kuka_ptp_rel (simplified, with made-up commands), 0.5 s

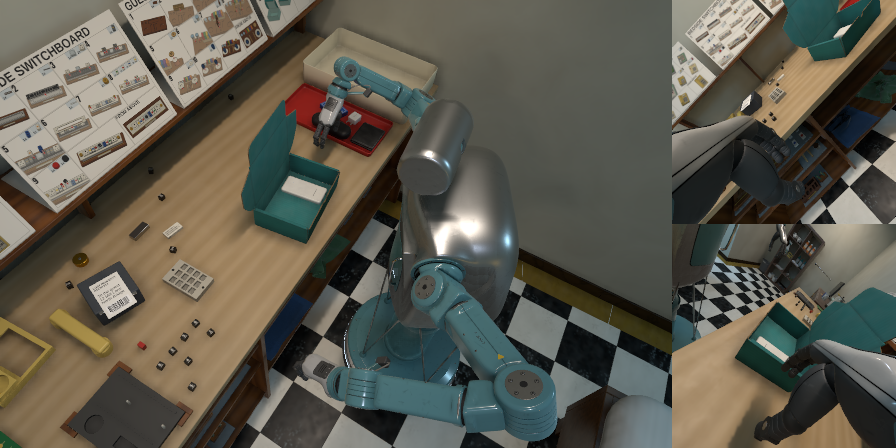R joints 2 65 32 113 103 -93 -46, 387 -405 923, 1 1 -100, 45 90 1, 78, tips 15 0 125, 21 93 125, 4 93 125. L joints 52 128 -57 136 126 -29 -33, 335 397 937, 0 0 -100, -87 50 0, 40, tips 15 -19 124, 21 -74 125, 4 -74 125. Torso joints 215. Base. Camera 354 730 2017, -2 -58 -81, -99 -8 8

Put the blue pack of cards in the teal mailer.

R: PTP_REL {A1 -1.98, A2 0.21, A3 10.27, A4 -23.39, A5 -4.60, A6 -7.62, A7 -14.55}
R: SET_index({index_x 0.0, index_y 1.2, index_z 0.0})
